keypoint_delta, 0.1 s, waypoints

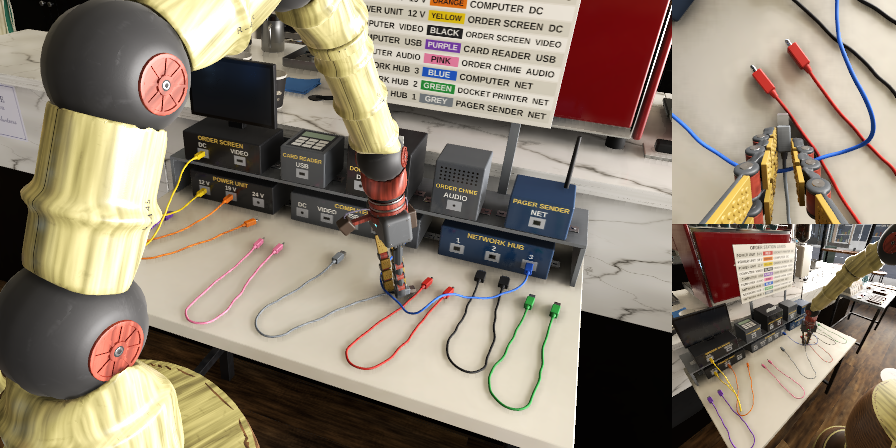R 139 651 886, 18 98 5, 30 0 -95, 14. Base. Camera 682, 2 51 86, 100 -3 0

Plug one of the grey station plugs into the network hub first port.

R522474507500500492496500520 B499500500
